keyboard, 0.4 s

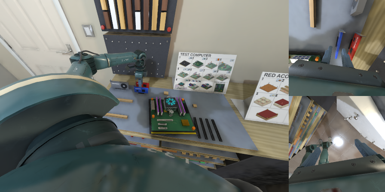R 503 332 -126, 0 100 0, 69 0 -72, 110. L -27 440 575, 0 100 -1, 20 1 98, 30. Base. Head 46 44. Camera 548, 0 70 71, 100 0 0

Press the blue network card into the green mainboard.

L> d1 f1 w5 q2
